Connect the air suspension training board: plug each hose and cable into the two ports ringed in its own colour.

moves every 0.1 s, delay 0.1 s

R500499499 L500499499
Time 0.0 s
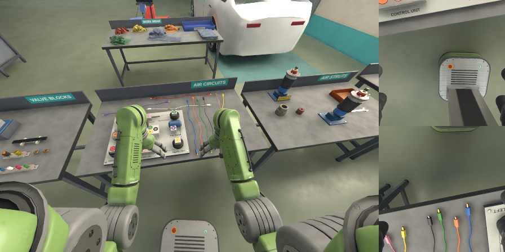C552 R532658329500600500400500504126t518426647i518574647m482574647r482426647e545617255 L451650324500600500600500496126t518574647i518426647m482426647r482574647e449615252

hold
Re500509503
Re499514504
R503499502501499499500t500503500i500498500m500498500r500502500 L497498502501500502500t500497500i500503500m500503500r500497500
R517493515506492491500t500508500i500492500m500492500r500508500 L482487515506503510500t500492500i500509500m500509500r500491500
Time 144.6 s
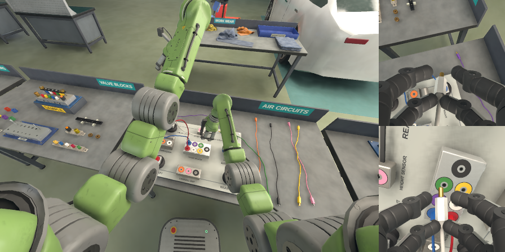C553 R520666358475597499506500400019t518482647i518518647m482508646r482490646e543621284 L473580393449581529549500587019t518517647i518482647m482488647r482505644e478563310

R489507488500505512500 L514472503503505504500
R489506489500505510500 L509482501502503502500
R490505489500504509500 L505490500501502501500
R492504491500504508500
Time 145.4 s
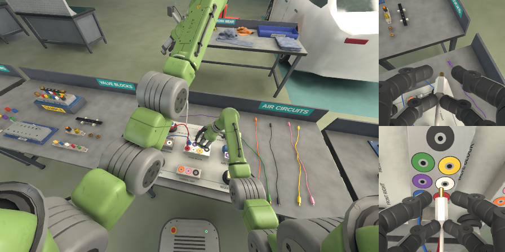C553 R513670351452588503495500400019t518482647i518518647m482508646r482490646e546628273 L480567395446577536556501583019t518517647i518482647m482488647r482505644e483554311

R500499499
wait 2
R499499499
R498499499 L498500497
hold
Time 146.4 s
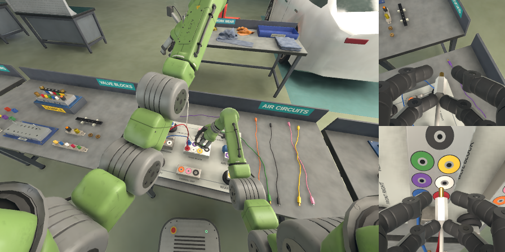C553 R512670351452587502495500400019t518482647i518518647m482508646r482490646e546628273 L479567395446577536556500583019t518517647i518482647m482488647r482505644e483555310

R499506498501500509500 L498510497499500498500
R499507498501500511500 L498511497499500498500
R498509497501500513500 L498514496499500498500
R498509498501501515500 L498515496499500498500
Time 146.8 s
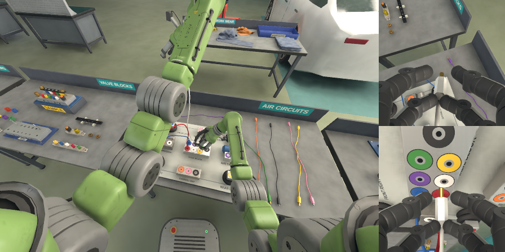C553 R512673351442581503495500400019t518482647i518518647m482508646r482490646e548630272 L479571395448578535556500583019t518517647i518482647m482488647r482505644e482558310

R498510497501500515500 L497515496498500498500
R498509497501500514500 L497515496498500498500
R497509498501500513500 L498514496499500498500
R497508497501500512500 L498513497499500498500
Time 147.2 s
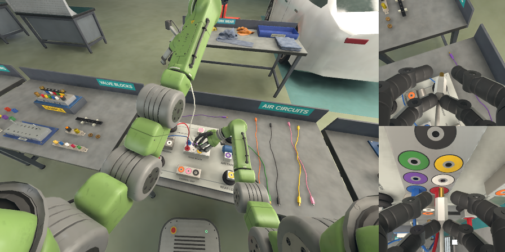C553 R511676351426567504495500400019t518482647i518518647m482508646r482490646e550633271 L478577394450580533556500583019t518517647i518482647m482488647r482505644e481562310

R498506498501500510500 L498510497499500498500
R498505498501501508500 L498508497
L498504497
R499500499500500502500
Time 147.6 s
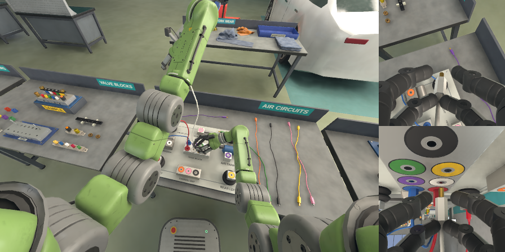C553 R509679350417555505495501400019t518482647i518518647m482508646r482490646e552635271 L478582393452582532556500583019t518517647i518482647m482488647r482505644e480566309

hold
hold
hold
R500500498
R500502498
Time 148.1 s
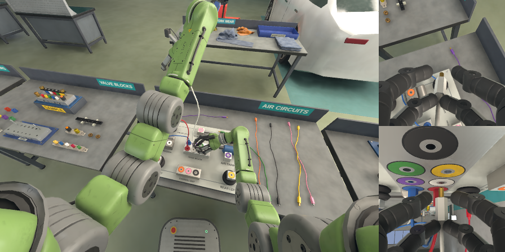C553 R509679350416553505495500400019t518482647i518518647m482508646r482490646e552635271 L478583393452582532556500583019t518517647i518482647m482488647r482505644e480566309

R500504498
R500504499
R500504499
R499504499
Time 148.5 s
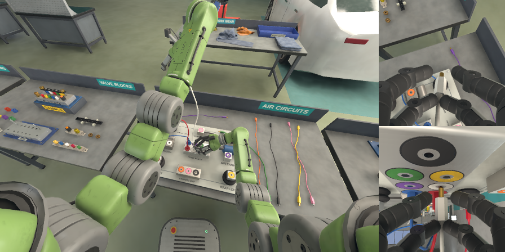C553 R510681350416553505495500400019t518482647i518518647m482508646r482490646e552635271 L478583393452582532556500583019t518517647i518482647m482488647r482505644e480566309

R499504498
R499504498
R499504498
L499500499
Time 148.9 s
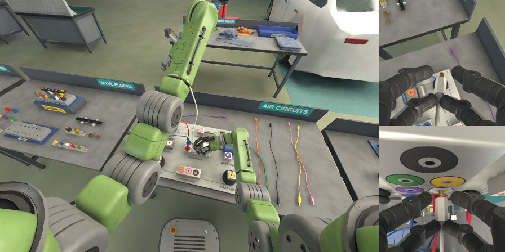C553 R510682350415553505495501400019t518482647i518518647m482508646r482490646e552636271 L478583393452582532556500583019t518517647i518482647m482488647r482505644e480566309

hold
R499499499
hold
R499500499 L499499498
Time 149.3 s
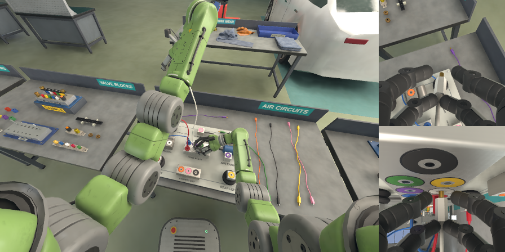C553 R510682350415553505494501400019t518482647i518518647m482508646r482490646e552636272 L478583393452582532556500583019t518517647i518482647m482488647r482505644e480566310

hold
hold
hold
R500502498
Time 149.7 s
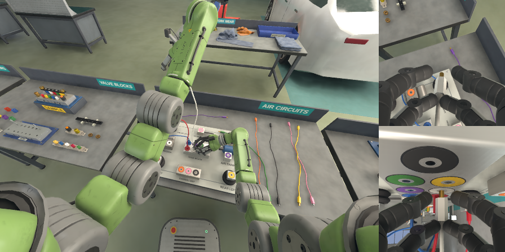C553 R509682350416553505495501400019t518482647i518518647m482508646r482490646e552636271 L478583393452582532556500583019t518517647i518482647m482488647r482505644e480566309

R500504498
hold
R499503498
hold
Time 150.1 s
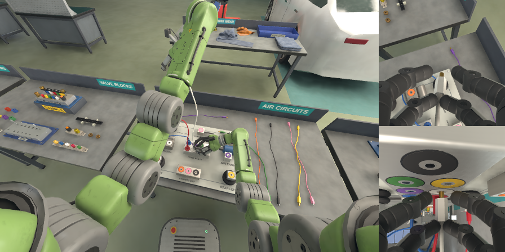C553 R510683350415553505494501400019t518482647i518518647m482508646r482490646e552636272 L478583393452582532556500583019t518517647i518482647m482488647r482505644e480566310

hold
Rm500511500r500490500
Rm500513500r500489500
R499502498500500498500m500514501r500488501
